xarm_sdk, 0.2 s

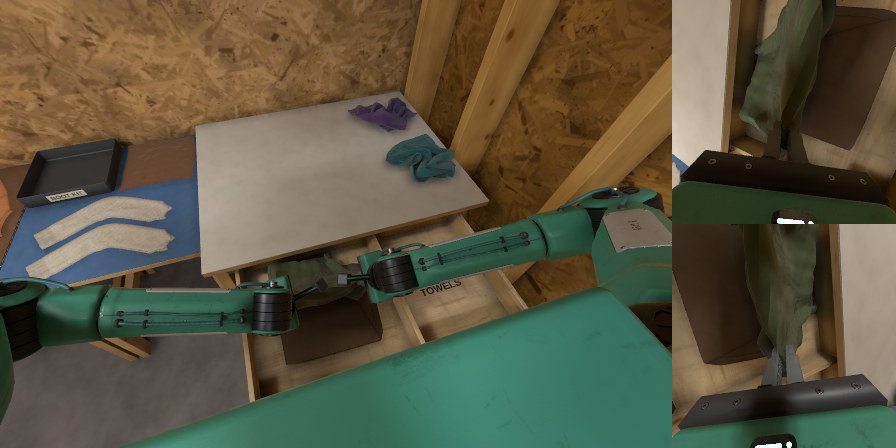R 448 -192 153, 45 13 -88, 89 1 45, 7. L 446 -4 155, 45 -15 -88, -89 -1 -45, 9. Base. Head -17 53. Camera 126 -23 860, 58 -18 -80, -30 -96 0
right.set_servo_cartesian([448.2, -191.8, 153.0, 152.8, -6.5, 93.8])
right.set_gripper_position(56)
left.set_servo_cartesian([445.9, -3.7, 154.8, -153.0, -7.7, -93.5])
left.set_gripper_position(73)
base.move(0.0, 0.0, 0.0)
head.move(-17.2, 52.7)

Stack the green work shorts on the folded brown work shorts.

right.set_servo_cartesian([426.0, -191.6, 141.2, 154.1, -6.6, 93.6])
right.set_gripper_position(35)
left.set_servo_cartesian([424.3, -3.7, 143.7, -154.7, -7.8, -93.3])
left.set_gripper_position(41)
base.move(-0.1, 0.0, 0.0)
head.move(-17.1, 52.7)
